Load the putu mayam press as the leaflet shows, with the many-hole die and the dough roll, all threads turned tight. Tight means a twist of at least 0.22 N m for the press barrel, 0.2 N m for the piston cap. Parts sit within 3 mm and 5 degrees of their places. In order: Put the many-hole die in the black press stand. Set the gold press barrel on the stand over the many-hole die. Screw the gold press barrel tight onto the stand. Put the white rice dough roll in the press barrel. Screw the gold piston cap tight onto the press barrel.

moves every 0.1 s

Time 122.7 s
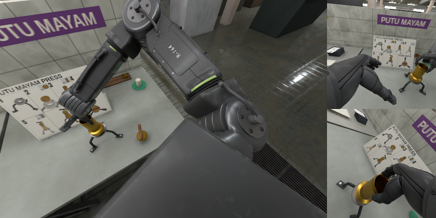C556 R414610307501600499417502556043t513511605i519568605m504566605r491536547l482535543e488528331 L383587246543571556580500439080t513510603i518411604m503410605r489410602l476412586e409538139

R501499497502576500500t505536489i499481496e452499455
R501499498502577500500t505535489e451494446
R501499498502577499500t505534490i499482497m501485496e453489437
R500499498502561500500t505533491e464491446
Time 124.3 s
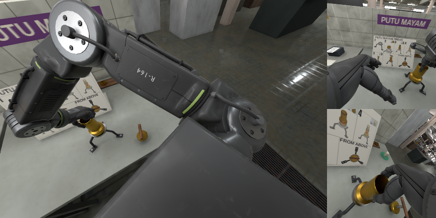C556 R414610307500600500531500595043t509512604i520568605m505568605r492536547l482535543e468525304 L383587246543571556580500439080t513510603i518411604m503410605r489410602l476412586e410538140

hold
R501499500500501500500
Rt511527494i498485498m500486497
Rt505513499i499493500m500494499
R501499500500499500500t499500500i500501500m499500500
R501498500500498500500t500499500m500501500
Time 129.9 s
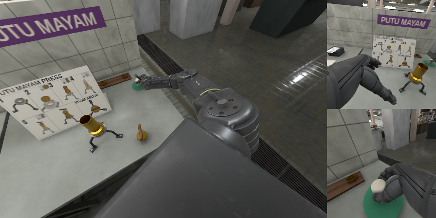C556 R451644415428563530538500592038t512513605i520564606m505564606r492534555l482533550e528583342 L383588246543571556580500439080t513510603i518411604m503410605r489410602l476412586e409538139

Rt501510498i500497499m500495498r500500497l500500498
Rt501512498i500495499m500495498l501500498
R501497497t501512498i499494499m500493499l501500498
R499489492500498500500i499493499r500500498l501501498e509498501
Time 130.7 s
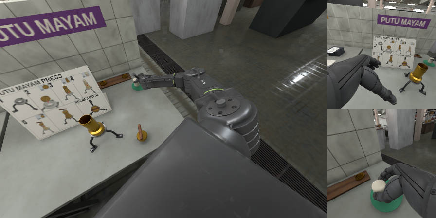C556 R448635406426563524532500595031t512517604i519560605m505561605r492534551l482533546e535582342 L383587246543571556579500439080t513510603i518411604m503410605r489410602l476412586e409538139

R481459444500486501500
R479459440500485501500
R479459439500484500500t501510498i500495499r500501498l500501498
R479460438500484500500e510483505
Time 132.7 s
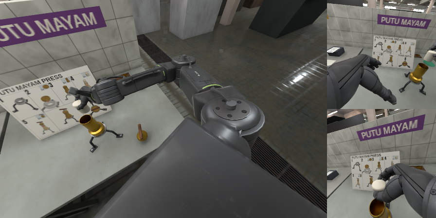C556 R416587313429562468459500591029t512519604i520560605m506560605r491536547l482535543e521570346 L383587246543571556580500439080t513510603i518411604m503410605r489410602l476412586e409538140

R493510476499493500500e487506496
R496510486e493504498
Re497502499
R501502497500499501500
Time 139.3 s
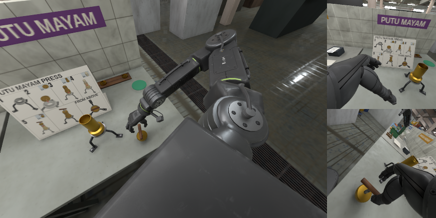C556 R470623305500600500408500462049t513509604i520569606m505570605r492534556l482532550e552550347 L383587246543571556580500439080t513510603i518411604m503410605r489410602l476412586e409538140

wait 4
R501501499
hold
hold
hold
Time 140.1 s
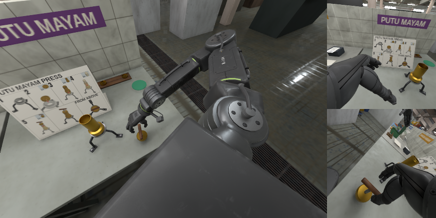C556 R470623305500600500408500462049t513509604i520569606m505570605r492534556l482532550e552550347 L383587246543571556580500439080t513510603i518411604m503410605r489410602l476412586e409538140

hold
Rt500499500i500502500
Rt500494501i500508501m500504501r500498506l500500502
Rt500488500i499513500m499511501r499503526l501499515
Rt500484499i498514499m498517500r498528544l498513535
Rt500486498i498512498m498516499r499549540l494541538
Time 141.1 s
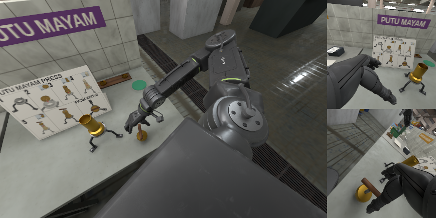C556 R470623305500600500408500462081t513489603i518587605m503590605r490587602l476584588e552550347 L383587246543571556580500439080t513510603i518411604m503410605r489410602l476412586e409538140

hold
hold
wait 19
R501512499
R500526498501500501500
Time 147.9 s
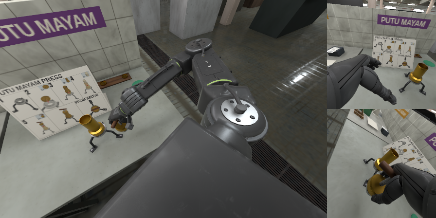C556 R450613306500600500401500514052t512510605i518575605m503574605r489569602l477570592e534557349 L383587246543571556580500439080t513510603i518411604m503410605r489410602l476412586e409538140

R463451500501524501500t502528494i499481499m500490499e449475498
R462452501501524501500t503531492i499479498e449464495
R461453501500524501500t503532492e449451490
R460454501500524501500m500489499e449440483
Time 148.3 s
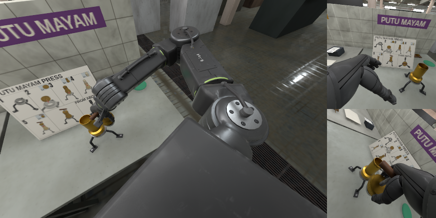C556 R438599306500600500408500539052t512510605i518575605m503574605r489569602l477570592e519547348 L383588246543571556580500439080t513510603i518411604m503410605r489410602l476412586e409538140

R459456501501524500500e449437476
R457458502501524500500e452438470
R457464502501523501500e455444466
R457472502501522501500e458451463
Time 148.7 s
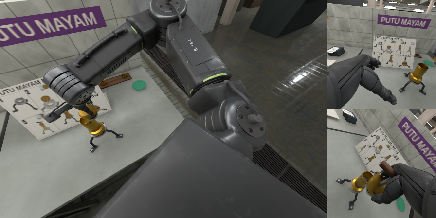C556 R425587307501600500421501561052t512510605i518575605m503574605r489569602l477570592e504528340 L383587246543571556580500439080t513510603i518411604m503410605r489410602l476412586e410538140

R461485502501520501500e460463463
R469501502501518501500e464475467
R478513502501515501500e470485472
R488520502501512501500e476493479
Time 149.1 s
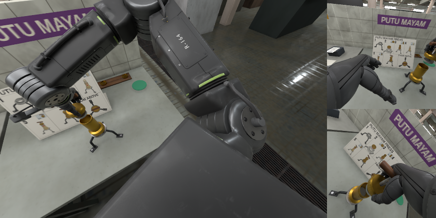C556 R415587307501600501434500575052t512510605i518575605m503574605r489569602l477570592e492519330 L383588246543571556580500439080t513510603i518411604m503410605r489410602l476412586e410538140

R495518501500509501500e483499486
hold
R501505500
hold
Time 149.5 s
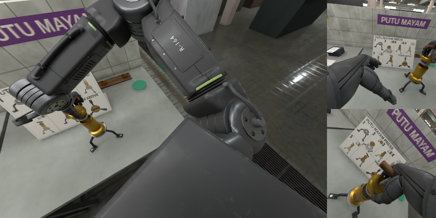C556 R414591307500600501439500579052t512510605i518575605m503574605r489569602l477570592e488518326 L383587246543571556580500439080t513510603i518411604m503410605r489410602l476412586e410538140

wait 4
R502498500
R503498500
hold
hold
hold
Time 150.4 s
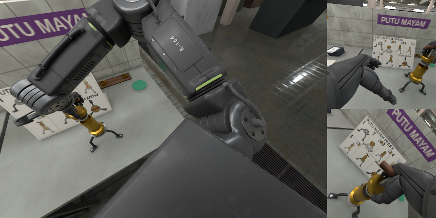C556 R414591307500600501438500579052t512510605i518575605m503574605r489569602l477570592e488518326 L383587246543571556580500439080t513510603i518411604m503410605r489410602l476412586e410538140

R503507500500501501500t504531492m501490498
R503515499500502501500
R503524499
R502526499500501501500
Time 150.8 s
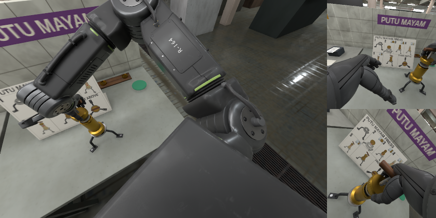C556 R414595307500600501439499580052t514510605i518575605m503574605r489569602l477570592e487520327 L383587246543571556580500439080t513510603i518411604m503410605r489410602l476412586e410538140

R502525500
R502521500
R502515500e494508499
R502509500t501530492m501490499e496503498
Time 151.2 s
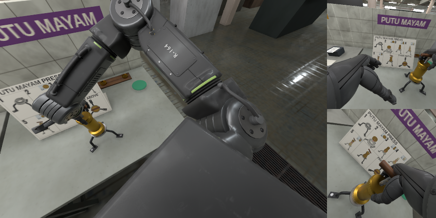C556 R414603307499600500440499580052t514510605i518575605m503574605r489569602l477570592e485525327 L383587246543571556580500439080t513510603i518411604m503410605r489410602l476412586e410538140

R502504500500502500500
R502501500500504500500
R501500500500510500500
R501501500500518500500e487501488
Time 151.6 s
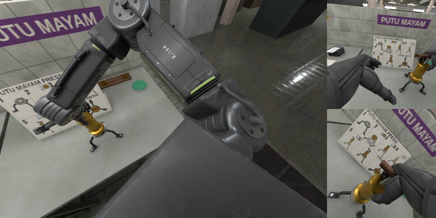C556 R414604307499600500443499582052t513510604i518575605m504574605r489569602l477570592e484525326 L383587246543571556580500439080t513510603i518411604m503410605r489410602l476412586e409538140

R501501500500533500500e476490470
R501501500500548500500t503529493i498480498e468491459
R500500500500559500500e463492450
R500500500500562500500e464494445
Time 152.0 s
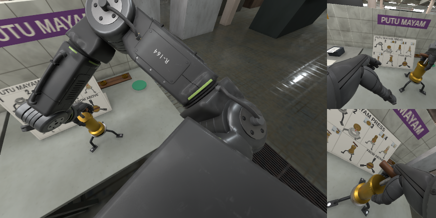C556 R414604307500600500481500598052t513510604i518574605m504574605r489569602l477570592e476522317 L383587246543571556580500439080t513510603i518411604m503410605r489410602l476412586e409538140

R500500500501547501500t503528494i499481499m500491499e473495455
R501500500501528501500i499482499
hold
R502500500t503529494
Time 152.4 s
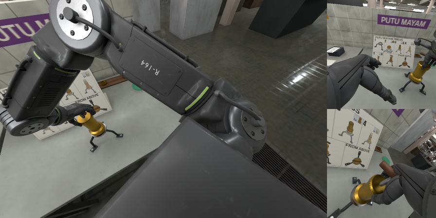C556 R414604307499600501521499598052t513510604i518574605m503574605r489569602l477570592e470521306 L383588246543571556579500439080t513510603i518411604m503410605r489410602l476412586e410538140

Rt503530493i499481498
hold
Rt502523496i499485499m500493499
R502500500500499500500t501508499i500495500m500498500
R502498500t500499500i500501500m500501500r500501500
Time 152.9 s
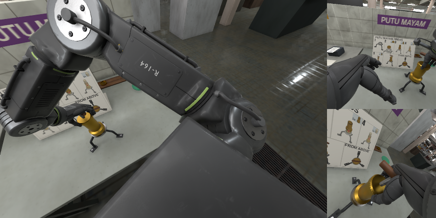C556 R414604307499600501522499598053t513509604i518575605m503574605r489569602l477570592e470521306 L383588246543571556580500439080t513510603i518411604m503410605r489410602l476412586e410538140

R502489500t500499500i500501500m500501500r500502500l500502500e502492496
R501477502500501500500t500498500i500502500m500502500r500503500e504485493
R494463514t500498500i500502500m500502500r500503500l500503500e507480492
R487455526t500494500i500505500m500505500r500507500l500504500e507481493
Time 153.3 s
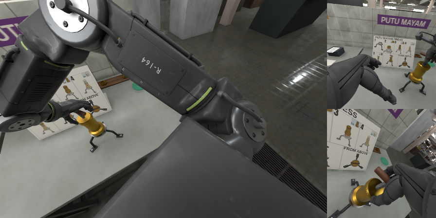C556 R413597309499600501522499597058t513506604i518578605m503576605r489572602l477573592e471517304 L383587246543571556580500439080t513510603i518411604m503410605r489410602l476412586e410538140

R483464535499500500500t500488500i500508500m500510500r500511500l500508498e504492499
R484479539499498500500t500485499i500511499m500512500r500513500l500511496e502503507
R495492542499496500500t500487499r500513500l500511495e507509522
R510498544500495500500t500493499m500505500l500509496e516506532
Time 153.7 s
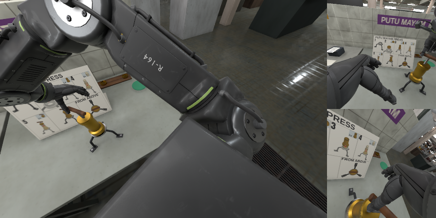C556 R409590321500600500520500598081t512488603i518589604m503589605r489587602l477584588e473515306 L383587246543571556580500439080t513510603i518411604m503410605r489410602l476412586e410538140

R528499536501494500500r500505500e526492532
R542500523501494500500e531482527
R545500499500494500500t499504501e529476515
R540500478500494500500t498504501e521477504
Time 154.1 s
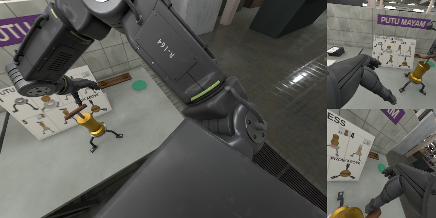C556 R419591326500600500514500599081t516490603i518589604m503590605r489590602l477586587e481511314 L383587246543571556579500439080t513510603i518411604m503410605r489410602l476412586e410538139

R522500461500493500500t496503501e506484491
R502500453500493500500t496500500e491495484
R478500459500493499500t496498499e480512486
R461500471499493499500t497496498e473525489
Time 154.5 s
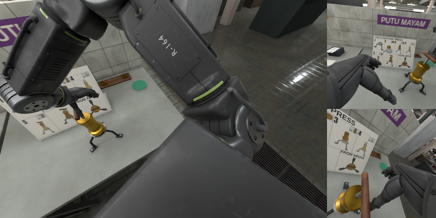C556 R419591314500600501507499600081t510494604i518589604m503590605r489590602l477587586e481508312 L383587246543571556580500439080t513510603i518411604m503410605r489410602l476412586e409538140

R454500495499493500500t499495498e475532496
R456500517499494500500t502494499e481533503
R471500536500494501500
R490500546500494501500t504498500
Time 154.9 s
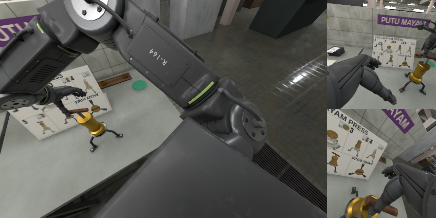C556 R407591318501600500500500600081t509486601i518589604m503590605r489590602l477587586e475517312 L383588246543571556580500439080t513510603i518411604m503410605r489410602l476412586e410538140

R514500544500494501500t505501500e520498525
R532500534500494501500t505503501
R543500512501493501500t503505501
R545500490501493500500t500505501
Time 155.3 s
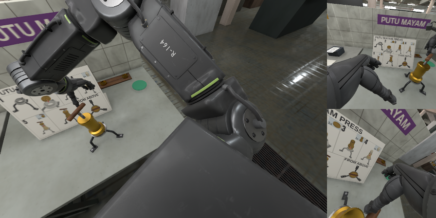C556 R415591327500600500493500600081t518488602i518589604m503590605r489590602l477587586e483515319 L383588246543571556579500439080t513510603i518411604m503410605r489410602l476412586e410538140

R533500468500493500500t497505501
R515500455500493500500t495504501e499488489
R491500454499493500500t495502501e482498479
R470500462500493499500t496500500
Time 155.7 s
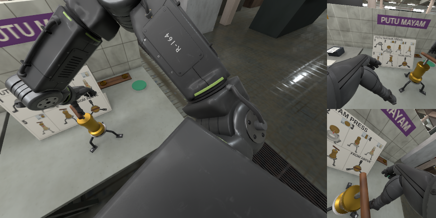C556 R418591315499600501486499599081t512496604i518589604m503590605r489590602l477587586e485511318 L383587246543571556580500439080t513510603i518411604m503410605r489410602l476412586e409538140

R457500482500494499500
R452500502500494500500
R462500525499494501500t503498500
R477500540499493501500t504500500
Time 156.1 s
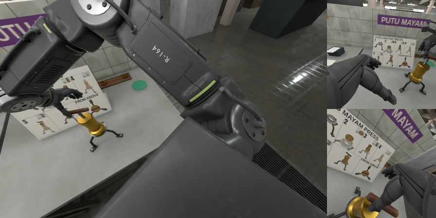C556 R405591316501600500479500598081t510492603i518589604m503590605r489590602l477587586e477517314 L383588246543571556580500439080t513510603i518411604m503410605r489410602l476412586e410538140

R501499546500493501500t504501500
R522499542501493501500t503502501
R539500524501494501500t502502501
R546500503500494501500t500502501
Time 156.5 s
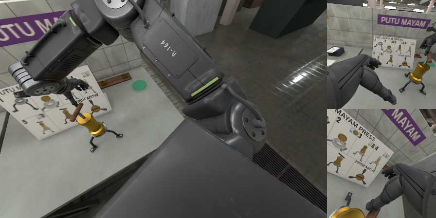C556 R410591327500600501472499596081t517493604i518589604m503590605r489590602l477587586e483517321 L383587246543571556579500439080t513510603i518411604m503410605r489410602l476412586e410538140

R540500478500494500500t498502500
R527500461500493500500t496500500
R504500453500493499500e489493485
R483500454500493499500t496498499e477501478
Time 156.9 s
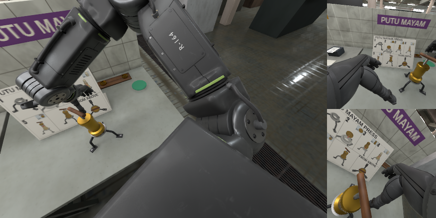C556 R416591317499600501465499594080t513497605i518589604m503590605r489590602l477587586e488513322 L383587246543571556579500439080t513510603i518411604m503410605r489410602l476412586e409538139

R468500468499494499500t498497499e472508478
R462500484499495500500
R465499499499496500500t503498500
R472500508500496501500
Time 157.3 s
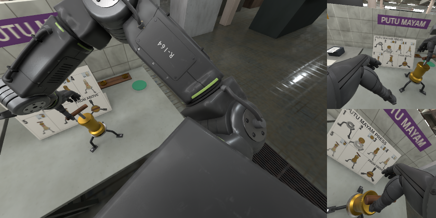C556 R406592312501600500460500592081t508491602i518589604m503590605r489590602l477587586e480516317 L383588246543571556580500439080t513510603i518411604m503410605r489410602l476412586e409538140

R480499512500497501500t505502501
R486499513t508504501
R490499511500499501500t510505502
Rt511506502
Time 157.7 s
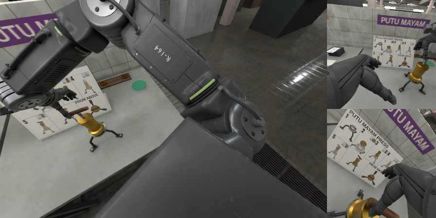C556 R401592314500600500457500590081t507485601i518589604m503590605r489590602l477587586e477519317 L382587246543571556580500439080t513510603i518411604m503410605r489410602l476412586e408538141

Rt512507502
Rt512508503
Rt511509503
Rt510509503
Rt509510503
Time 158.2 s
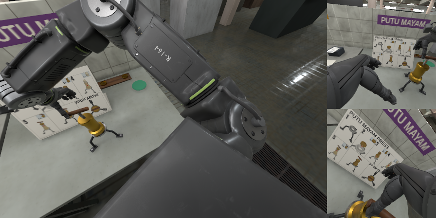C556 R401592315500600500457500590081t513484601i518589604m503590605r489590602l477587586e477519317 L382587246543571556580500439080t513510603i518411604m503410605r489410602l476412586e409538141

R500500503t506514505i500498501m500498500r500498500l500498501
R507499497t501512504i500495501m500495500r500495500l500497502
R515497489t500511504r500495500
R520489488499500502500t500508503i500499500m501500500r500495500l500499501e513483502
R522481493498498504500t499515504i500498501m500499501
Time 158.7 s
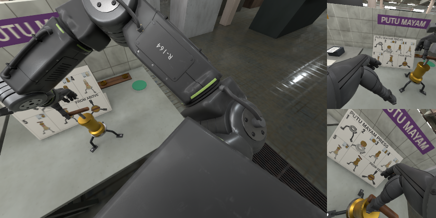C556 R404591312500600499457500590080t513491604i518582606m503585605r489585602l477584588e480517317 L383588246543571556580500439080t513510603i518411604m503410605r489410602l476412586e410538140

R527478503495496508500t500527503i500490501m500493500r500499500
R534481511492493511500t501539501i499483502m500488500l500501499
R541488517490491514500t500494498i500504498m500499499r500501500
R545492520488489515500
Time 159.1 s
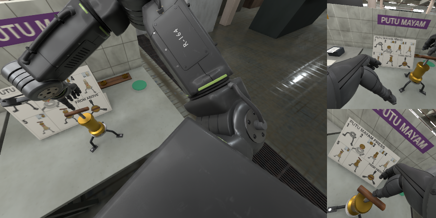C556 R412585314489599493452501587042t513520607i517571608m504578605r489584602l477581589e493511326 L383587246543571556580500439080t513510603i518411604m503410605r489410602l476412586e410538140

R546495520487489516500e573506543
R547496520487489516500i500505499l499503499e577513539
R547497519487489516500e580522536
R547497518487489516500t500499500e585536534
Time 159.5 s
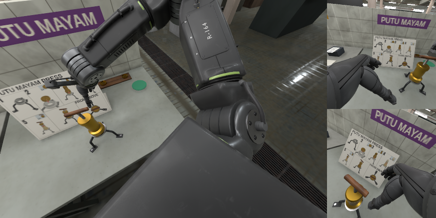C556 R425583320474594478441503581076t513495604i518584605m503583605r489584602l477583589e516514338 L383587246543571556579500439080t513510603i518411604m503410605r489410602l476412586e409538140

R545498518488489516500e582543527
R542498518489490515500e580546519
R538499517490491514500e571544510
R534499515491492513500e561537502
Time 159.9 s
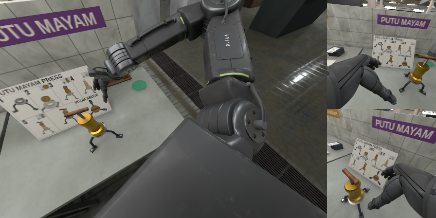C556 R437583325463585463432502573076t513495604i517584605m503583605r489584602l477584588e540527345 L383587246543571556580500439080t513510603i518411604m503410605r489410602l476412586e409538139

R530499513492493511500e551531497
R526499511493494510500e544526495
R518499507495496507500e530520496
R511499504
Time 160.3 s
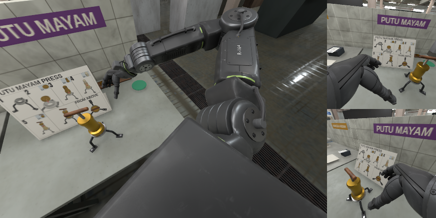C556 R445582328457578454427500568076t513495604i517584605m503583605r489584602l477584588e555536345 L383587246543571556580500439080t513510603i518411604m503410605r489410602l476412586e409538140

hold
hold
hold
hold
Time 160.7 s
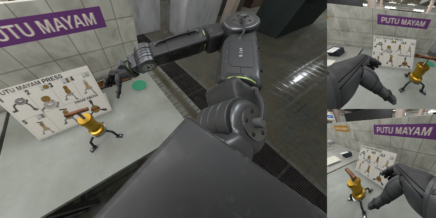C556 R446582329456577453427499568076t513495604i517584605m503583605r489584602l477584588e557538344 L383588246543571556580500439080t513510603i518411604m503410605r489410602l476412586e409538140

hold
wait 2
R501500499500499500500
hold
hold
